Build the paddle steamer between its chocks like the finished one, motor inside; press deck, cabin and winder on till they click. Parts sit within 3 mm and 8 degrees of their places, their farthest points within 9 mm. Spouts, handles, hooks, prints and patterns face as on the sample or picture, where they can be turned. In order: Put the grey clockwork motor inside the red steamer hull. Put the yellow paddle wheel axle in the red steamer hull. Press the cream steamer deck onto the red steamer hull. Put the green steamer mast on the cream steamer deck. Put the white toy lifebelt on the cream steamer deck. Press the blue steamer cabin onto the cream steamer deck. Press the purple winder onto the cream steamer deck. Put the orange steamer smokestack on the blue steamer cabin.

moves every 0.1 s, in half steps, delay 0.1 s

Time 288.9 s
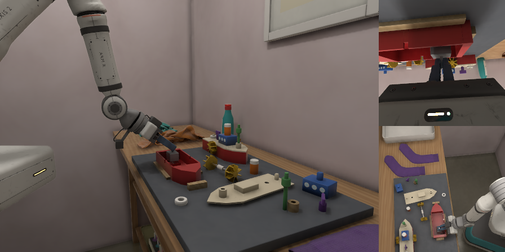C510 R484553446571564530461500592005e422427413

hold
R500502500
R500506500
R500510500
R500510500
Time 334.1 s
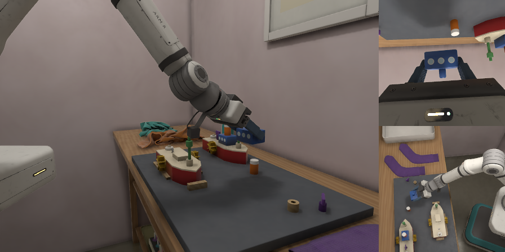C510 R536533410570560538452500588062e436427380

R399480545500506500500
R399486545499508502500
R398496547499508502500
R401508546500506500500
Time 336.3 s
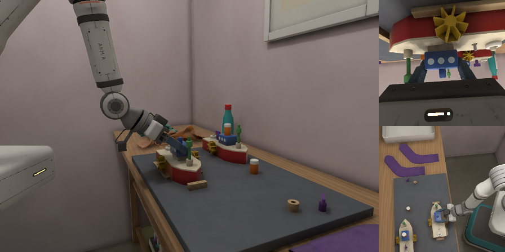C510 R491549429574560531461500592062e426424400

R500514500
R500514500
R500516500499500502500
R500518500497500503500
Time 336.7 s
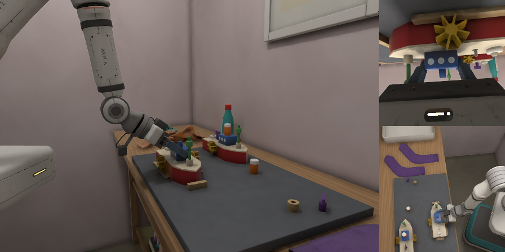C510 R492552430574560531461500592062e429426401

R500524500497500505500
R500528500
R500530500496500507500
hold
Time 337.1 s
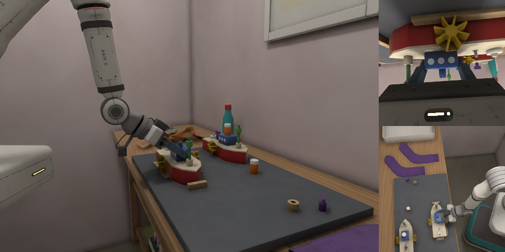C510 R491552430574560531461500592062e430427402

R500524500497500505500
R500516500499500504500
hold
hold
R500508500499500502500
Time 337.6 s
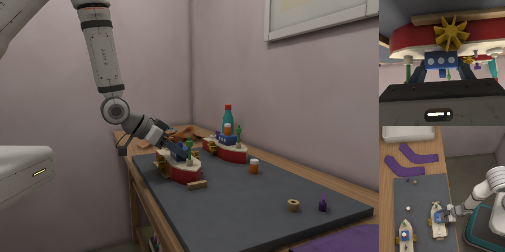C510 R491552430574560531461500592062e429426401

R500502500500500500512
hold
R500500500
hold
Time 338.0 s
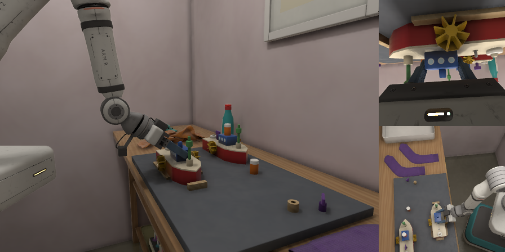C510 R491552430574560531461500592062e429426401

hold
hold
R498498499
R494490498
R487474494
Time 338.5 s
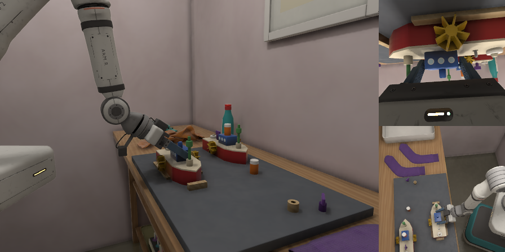C510 R491552430574560531461500592074e429426401

R474450489
R466430480500500500491
R485420465500508500500
R516426448500518500484
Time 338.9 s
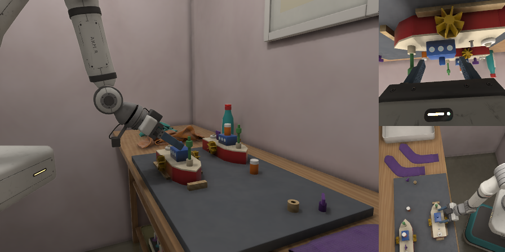C510 R487543427574560531461500592072e420419397

R555452434500526500500
R581476429500530500491
R596496427500534500500
R598504429500534500500
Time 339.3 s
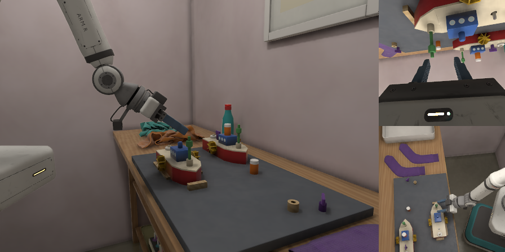C510 R496532415578560519477500597048e413413389

R597510431498532499500
R599514433498532499500
R600518436500532500500
R598522435500530500500
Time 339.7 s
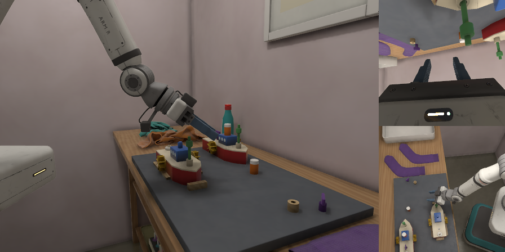C510 R516533401580560501499500600047e423419387

R598524435500530500500
R596528437500528500500
R595532441500528500500
R595536441498528499500
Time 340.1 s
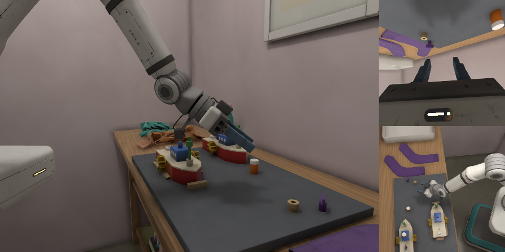C510 R536538388578561485520499598047e436428386

R594542445498526499500
R589546447498524499500
R577548454500518500500
R561548465500512500500
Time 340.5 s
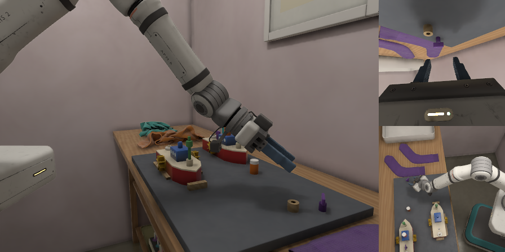C510 R556546377574561470538500593047e450442384

R539538477499508498500
R520526489
R507510498
hold
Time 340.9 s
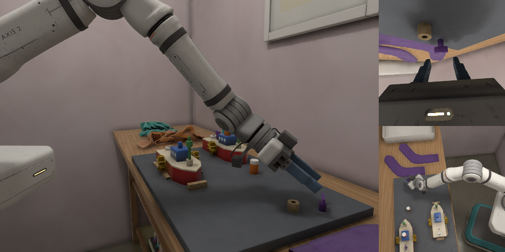C510 R565554372572560465544500590047e458453383

R500500500
hold
R500502500
R505508497
R507516496501500502500
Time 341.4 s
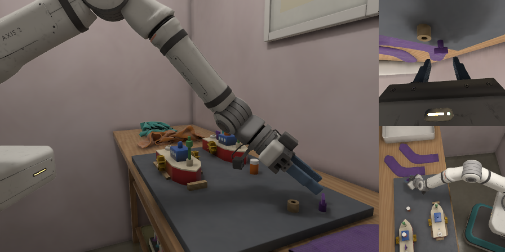C510 R565554372572560465543500590047e458454383

R512524493
R512526493
R510524492
R507516496
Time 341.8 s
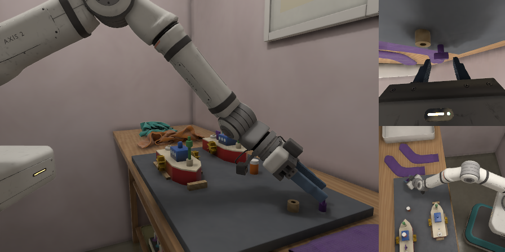C510 R567558371571561466544500590047e460458383

hold
hold
hold
R500498500500498500460
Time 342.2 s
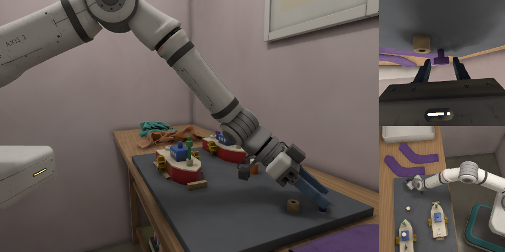C510 R569561370571561466543500590047e461460382

R500500500500498500460
R501500498500500500460
R500500500500502500464
hold
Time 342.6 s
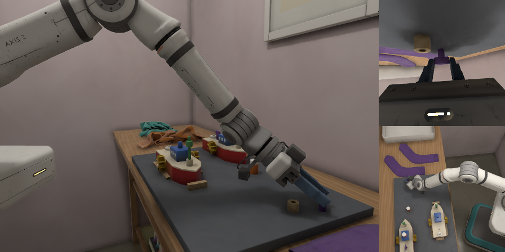C510 R569561370572561466543500590032e461460382

hold
R498492499
R498482499
R492462506500496500500
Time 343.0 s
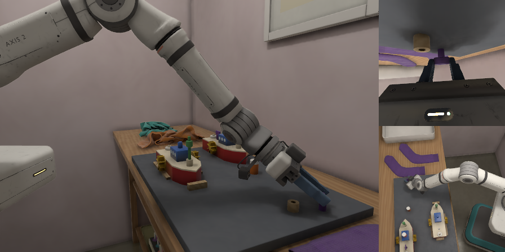C510 R569560370571561466543500590032e461460382

R481442518500494500500
R466428534500490500500
R449428550500486500500
R436438561500480500500
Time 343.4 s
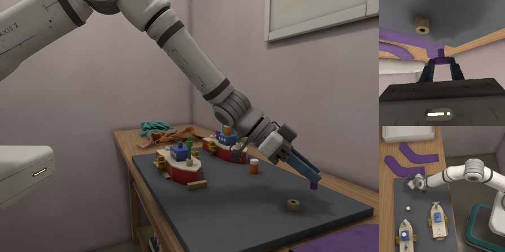C510 R564548375573561470538500592032e456450383

R428448568500478500500
R425458571500478500500
R422464574500478500500
R421472576500476500500
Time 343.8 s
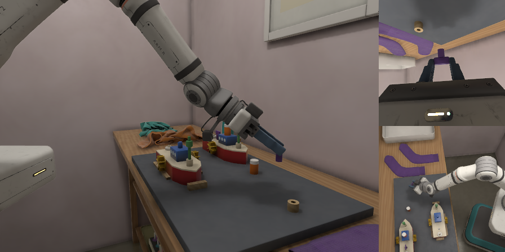C510 R549538388577561481524500597032e444435386

R419476576500476500500
R419482576500476500500
R419484578500476500500
R419488578500476500500
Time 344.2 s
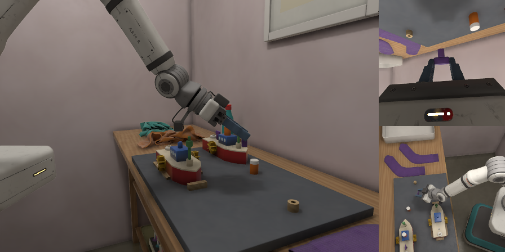C510 R532533404580560494507500600032e432425390

R416492579500476500500
R416496579500476500500
R417500577499476502500
R417504577501474502500
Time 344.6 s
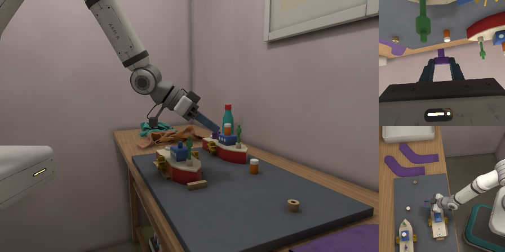C510 R514532420580560507490500600032e422419394

R417508577502474501500
R417514577500476500500
R417520577500476500500
R425530571500478500500
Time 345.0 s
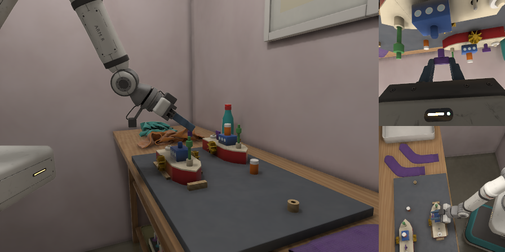C510 R497534435577561521473500596032e415417399

R436542559500480500500
R456546542500486500500
R475538522
R490524506502498501500
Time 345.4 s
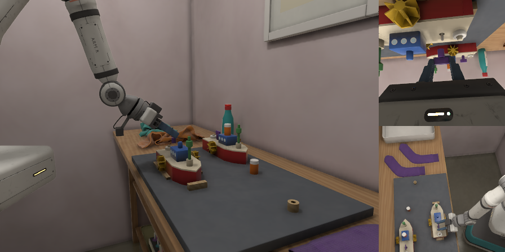C510 R485542446574560530462501592032e415420407

R498510499
hold
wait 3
R500502500
R500506500500498500500
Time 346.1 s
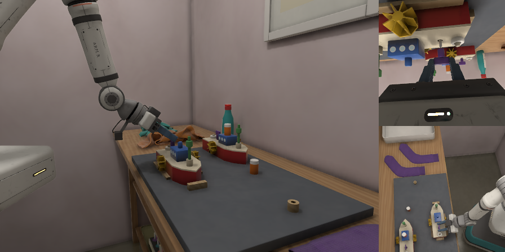C510 R484544446574560531462500592032e417421409

R502512501
R502516501
R499518502
R498518501
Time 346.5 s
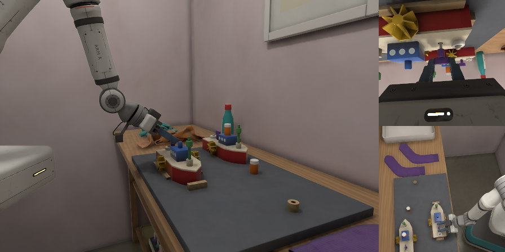C510 R485546446573560531461500592032e419423410

R500518500499500502500
R501518498499500504500
R501526498
R501530498497500505500
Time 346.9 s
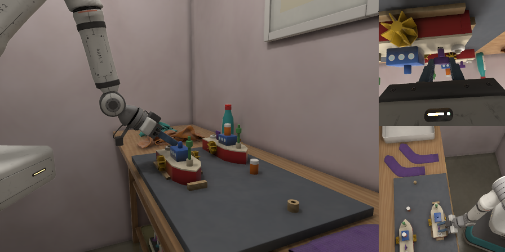C510 R484549447573560532461499592032e421425411

R501532498
hold
R500524500
R500518500497500505500
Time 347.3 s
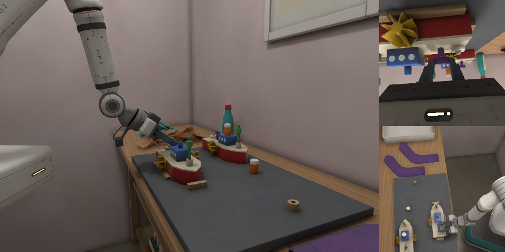C510 R484549446574559532461500592032e421425412

R500516500
hold
hold
R501510498499500502500
R501504498499500502513
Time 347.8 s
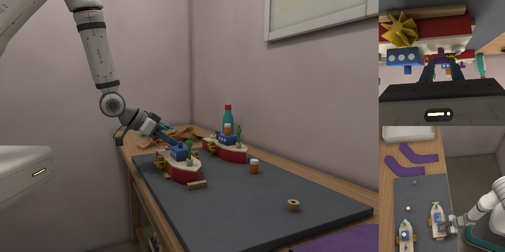C510 R484549447574560531461500592032e421425412

R500502500
hold
hold
hold
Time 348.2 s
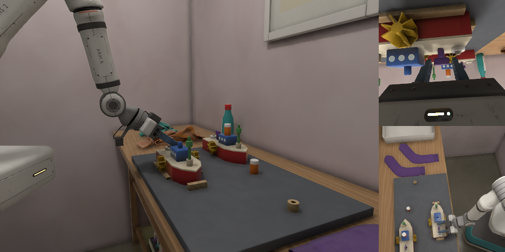C510 R484549447573561531461500592045e421425411

hold
R499498498
R495490497
R487476494
R476452489501500498500
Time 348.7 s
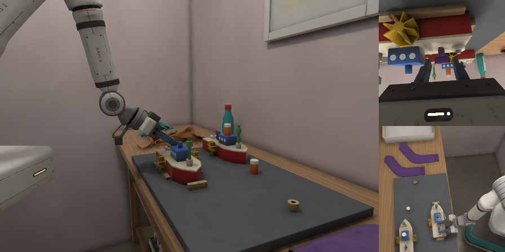C510 R484548446573561531461500592045e420424411

R476434483501500498494
R507434467500496500500
R546448454499490502500
R580472449499488502500
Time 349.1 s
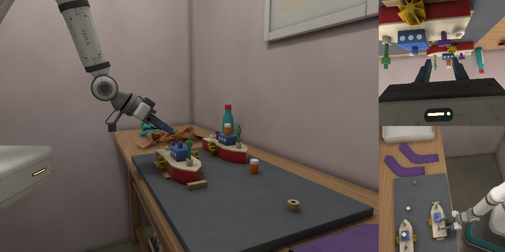C510 R483536441573560533459500591040e411416402

R594494453500488500500
R600510459500488500500
R602518461500488500500
R599524465498488499500
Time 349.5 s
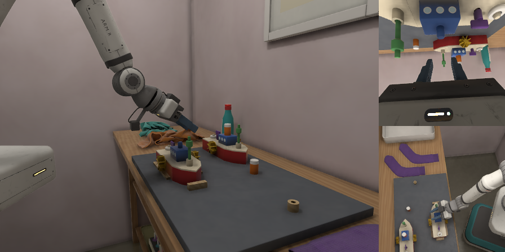C510 R502535432569561539451500587039e418417393

R598528468498488499500
R599534471500488500500
R599540473500490500500
R595546478500490500500
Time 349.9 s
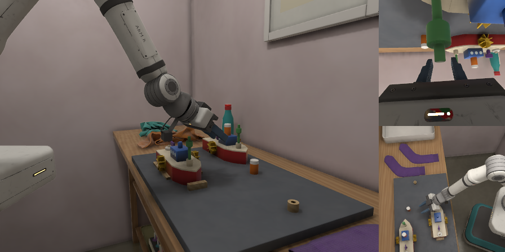C510 R520540426566561544445500583039e433426388

R589550485500492500500
R574552493500494500500
R558550501500496500500
R536538506
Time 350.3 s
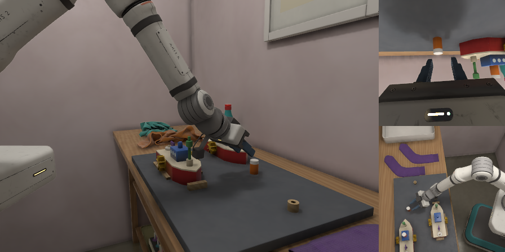C510 R539550423563562548440500580039e448439386

R519524505
R505510503
hold
hold
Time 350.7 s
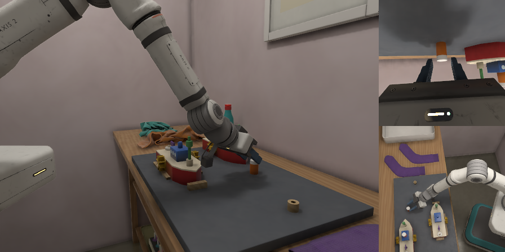C510 R544556424563561548439500579039e452446386

hold
R503508503
R509516506501500498500
R512524509
R512524509
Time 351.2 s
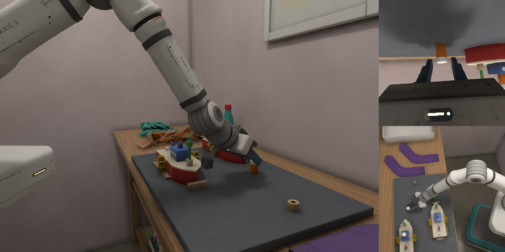C510 R545558425563561548439500579039e453447387

R509522506
R507514504
R503508503
hold
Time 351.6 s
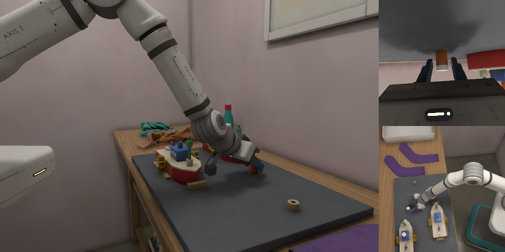C510 R547562426563561548439500579039e456451388

hold
R500498500498498499461
hold
R500498500500500500500
